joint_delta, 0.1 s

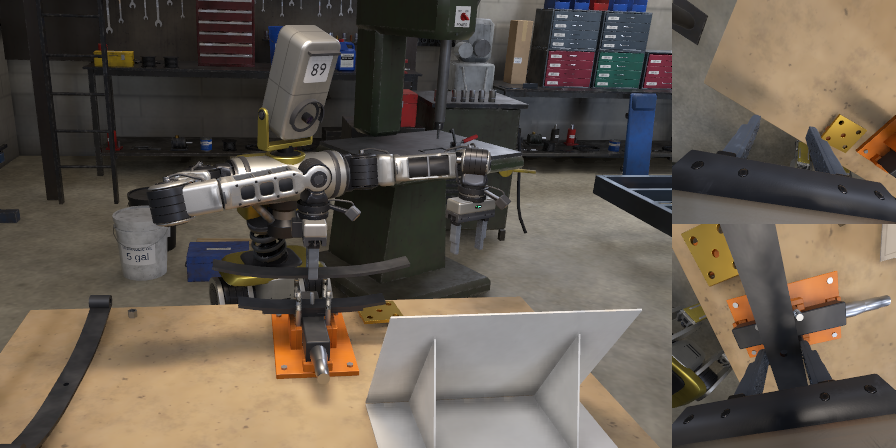R joints 100 29 -82 110 -78 99 11, 374 -68 178, 0 0 -100, 95 -32 0, 44. L joints 103 70 -86 110 -80 104 -136, 391 330 181, 0 0 -100, 5 -100 0, 64. Torso joints 387. Base. Camera 1520 -584 720, -85 42 -33, 43 90 3

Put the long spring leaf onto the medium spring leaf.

R489495492499487492497490 L500502500501500499500500 B500500500
